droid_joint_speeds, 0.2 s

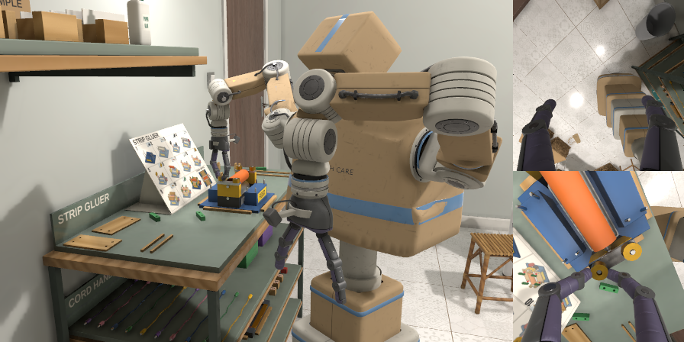R joints 53 140 -69 114 -71 23 -18, 35 -620 944, 0 0 -100, -2 100 0, 18, tips 0 -17 145, 0 18 146. L joints 125 26 -106 101 -84 29 -108, 391 219 995, 0 0 -100, 0 -100 0, 126, tips 0 75 146, 0 -74 147. Torso joints 443. Base. Camera 876 727 1354, -58 -78 -24, -80 60 -1

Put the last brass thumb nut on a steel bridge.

[0.05, -0.06, 0.01, -0.08, -0.12, 0.01, 1.96, 0.98, 0.000, 0.000, 0.000, 0.000, 0.000, 0.000, 0.00, 0.01, 0.00, 0.00, 0.00, 0.00, 0.00, 0.00, 0.000, 0.000, 0.000, 0.000, 0.000, 0.000, 0.001, 0.000, 0.000, 0.00]
